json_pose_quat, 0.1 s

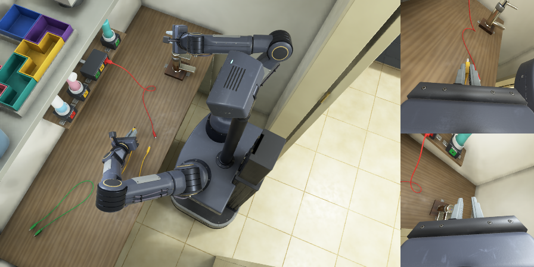R 427 -286 399, 75 -29 -60, 32 -63 70, 20. L 422 98 107, 18 -82 -55, -85 -41 32, 9. Base. Camera -83 429 1526, 15 -32 -94, -88 -48 3
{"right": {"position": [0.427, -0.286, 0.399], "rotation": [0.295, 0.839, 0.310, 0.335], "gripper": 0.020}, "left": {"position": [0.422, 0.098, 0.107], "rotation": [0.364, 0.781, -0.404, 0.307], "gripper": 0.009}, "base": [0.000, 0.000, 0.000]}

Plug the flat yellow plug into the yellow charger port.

{"left": {"position": [0.439, 0.083, 0.123], "rotation": [0.411, 0.785, -0.337, 0.317], "gripper": 0.000}}
